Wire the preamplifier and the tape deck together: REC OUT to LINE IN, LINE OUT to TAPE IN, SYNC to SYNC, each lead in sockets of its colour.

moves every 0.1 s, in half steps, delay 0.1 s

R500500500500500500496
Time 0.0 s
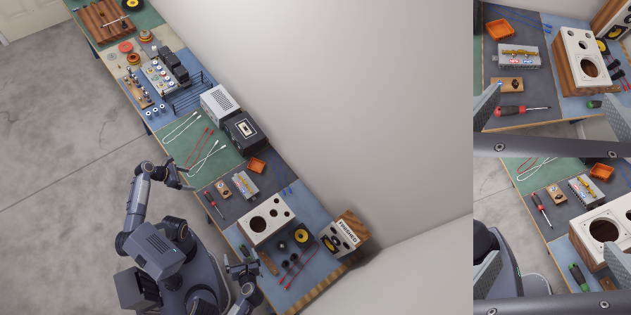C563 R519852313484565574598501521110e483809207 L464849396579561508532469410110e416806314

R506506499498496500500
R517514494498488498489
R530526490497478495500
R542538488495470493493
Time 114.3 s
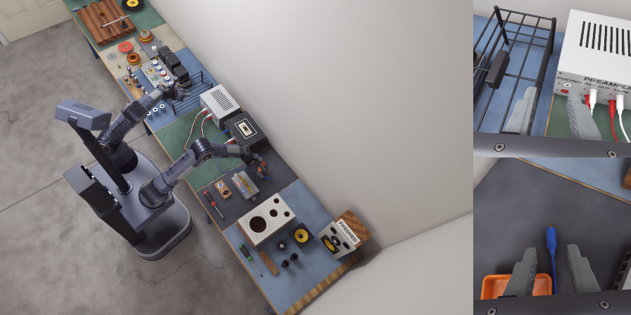C563 R561933442560576476462500407033e475834429 L445895558554567551569500427033e397813465

hold
hold
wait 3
R496498501
hold
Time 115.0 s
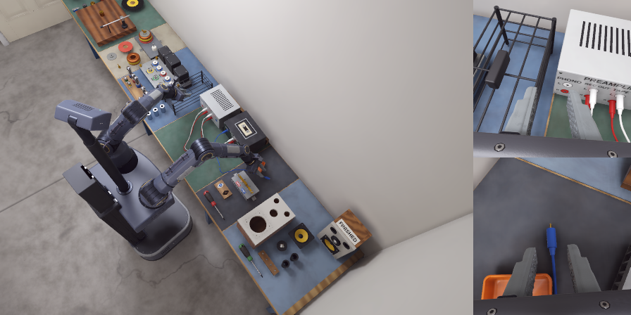C563 R561933442560577476462500407033e475834429 L445895558554567551569500427033e397813465

hold
hold
R511512492500500500496
R524526487500500500492
R528534486
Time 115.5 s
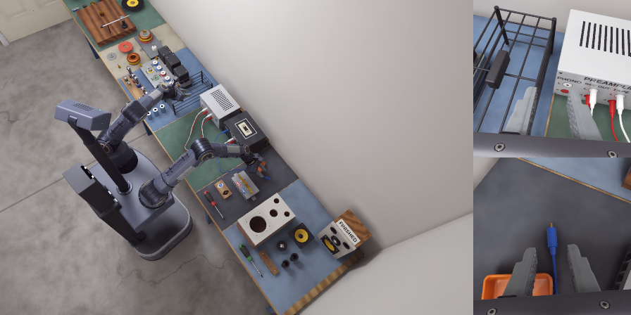C563 R562935441559577475462500408033e478837428 L445895558554567551569500427033e397813465

R526532488
R518526490
R509520495
R502510498
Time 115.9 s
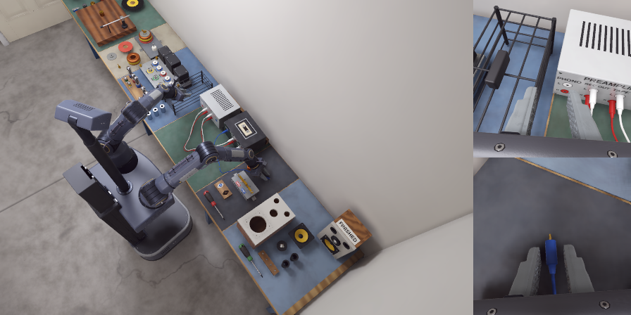C563 R568942439559577475462500408025e481843428 L445895558554567551569500427033e397813465

R498500500
hold
R498498500500500500475
hold
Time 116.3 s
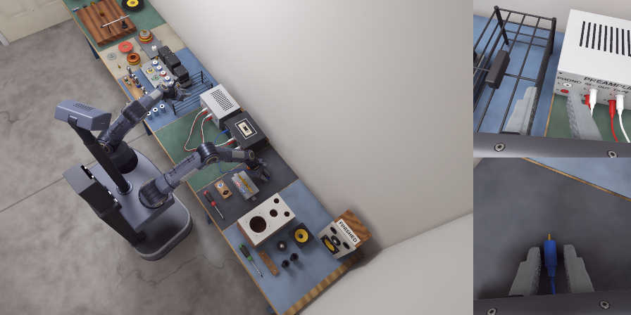C563 R568943439559577475462500407025e482843428 L445895558554567551569500427033e397813465

hold
hold
hold
hold
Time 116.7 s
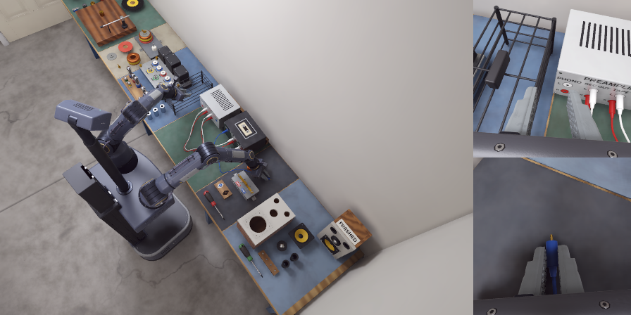C563 R568943439559577475462500408012e482844428 L445895558554567551569500427033e397813465

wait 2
R493476503e491486503
R487452508500496500500e482468497
R477428519500490500500
R468412526500486500500
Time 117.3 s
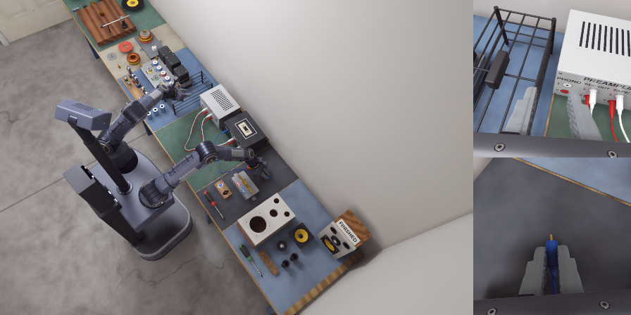C563 R566936440560577477464500407012e478836427 L445895558554567551569500427033e397813465

R459406528500484500500
R449410527500482500500
R435416519500480500500
R422428507500482500500
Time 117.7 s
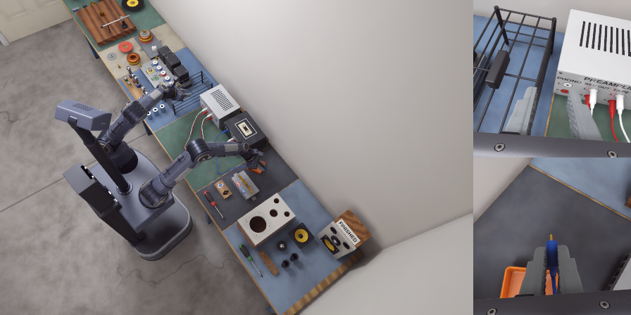C563 R555914446563577486479500402012e467820420 L445895558554567551569500427033e397813465

R411436501500482500500
R407446500500482500500
R402452506500482500500
R401458512500484502500
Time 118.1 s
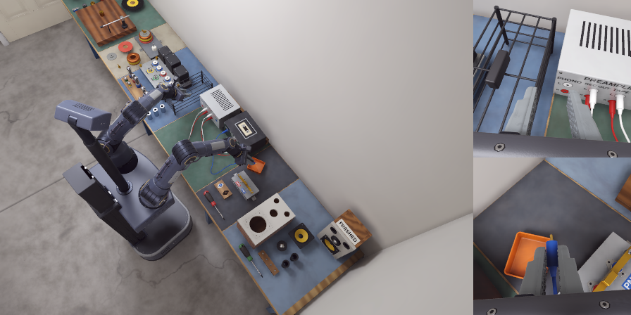C563 R535902447565576496493500400012e453807408 L445895558554567551569500427033e397813465

R399468525500484502500
R401480540500482500500
R403492554500482500500e468484499
R408500563500482500500
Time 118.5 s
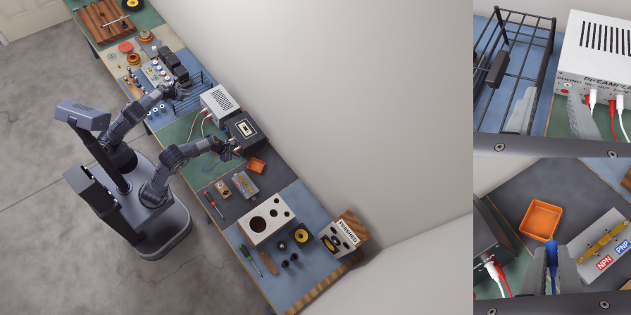C563 R516897454564576503505501400012e444801402 L445895558554567551569500427033e397813465

R411506568500482500500
R415510568500482500500
R416512572500480500500
R414512574500480500500
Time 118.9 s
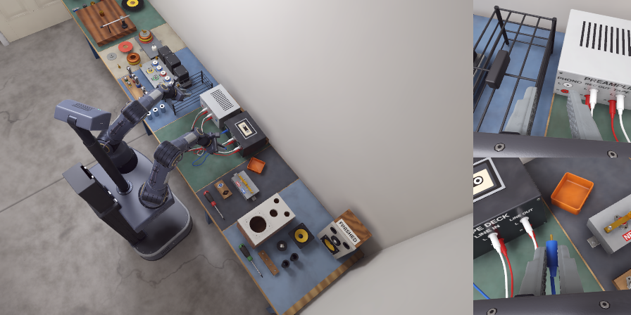C563 R495899471563576513521500402012e440801408 L445895558554567551569500427033e397813465

R418512573500482500500
R420514577500482500500
R429518580500482502500
R443524586500482502500
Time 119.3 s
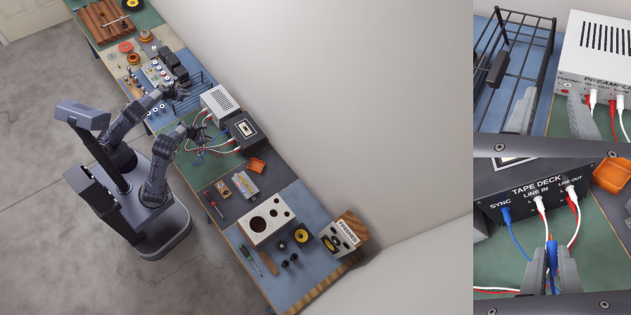C563 R477903488561577522534500406012e436803420 L445895558554567551569500427033e397813465

R460530593502482500500
R475536599502480500500
R491544600500480500500e498544579
R506550596500480500500
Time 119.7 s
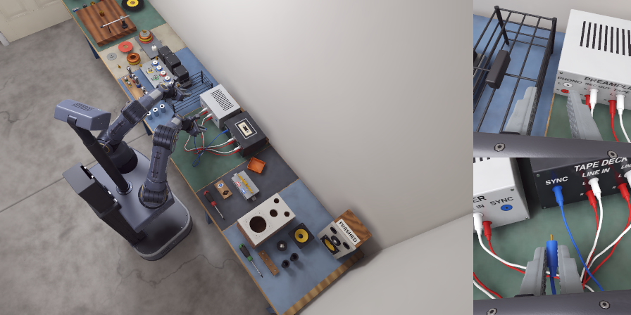C563 R471910507557577529545500411012e435811436 L445895558554567551569500427033e397813465

R521558576502482498500
R534562558502482500500
R535550538502488500500
R531532523502494500500
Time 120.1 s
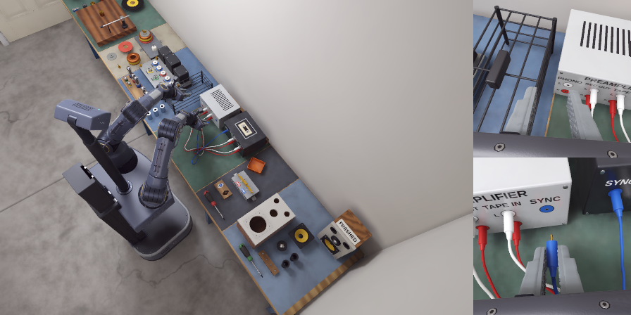C563 R476923523553577536556500417012e439822448 L445895559554567551569499427033e397813465

R517514509
hold
hold
R500496498
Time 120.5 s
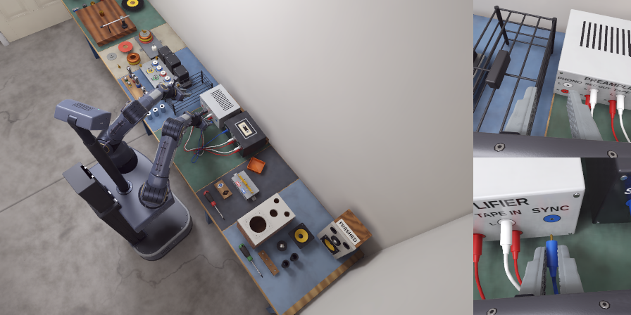C563 R479926525552577537558500418012e441824450 L445895558554567551569500427033e397813465

hold
R502498498
R508500501
R514500502
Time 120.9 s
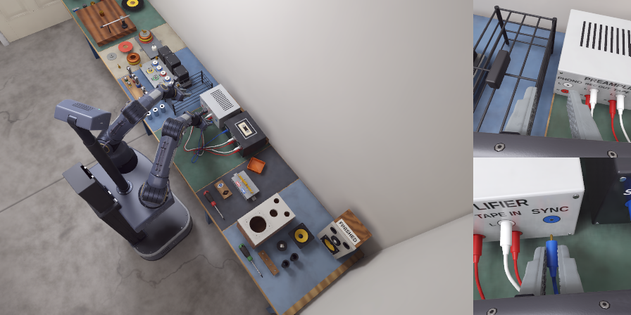C563 R480926525552577537558500418012e441824450 L445895559554567551569499427033e397813465

R514500504500498498500
R511498506
R509498505
R506498503
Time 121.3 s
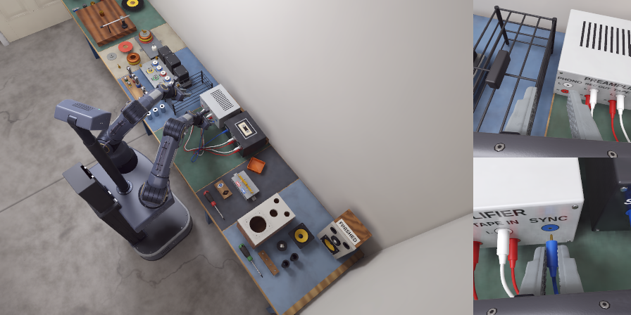C563 R483926527553576538558500419012e443825450 L445895559554567551569500427033e397813465

R506498503500498500500
R507496505
R511498508
R517498511
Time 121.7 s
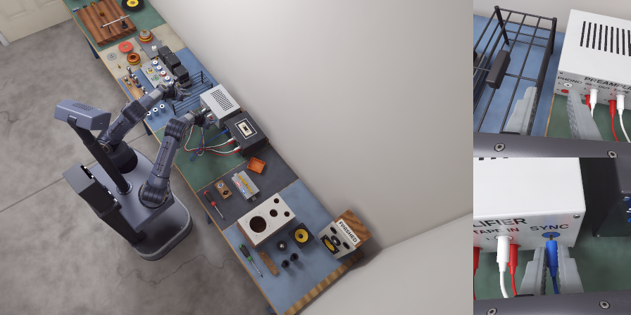C563 R485926528552577538559500419012e444826450 L445895558554567551569500427033e397813465

R521498511
R522496513
R519496511
R517496509
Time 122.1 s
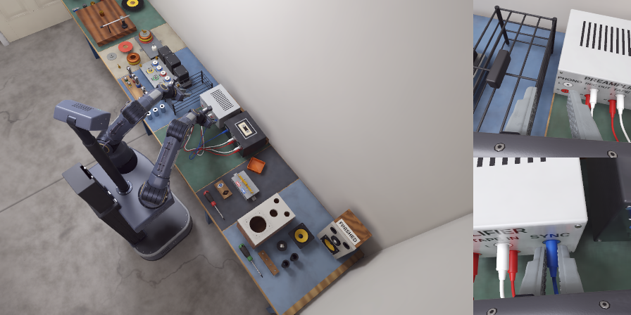C563 R486926529551578537559500419012e447828450 L445895558554567551569499427033e397813465

R504496503505500497500
R494496497
R493498495
hold
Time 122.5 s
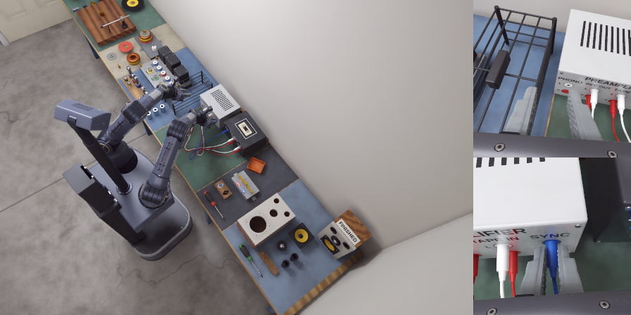C563 R486927529552577538559500419012e445827450 L446895559554567550569500427033e397813465

hold
hold
R495496495500500500513
hold
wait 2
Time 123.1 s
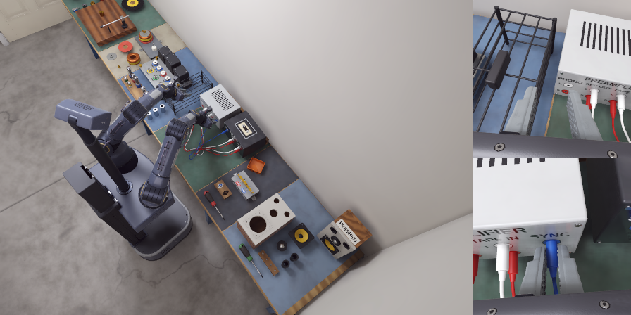C563 R486927529552576538559500419012e445827450 L445895559554567551569500427033e397812465

hold
hold
R498498498
R491482493
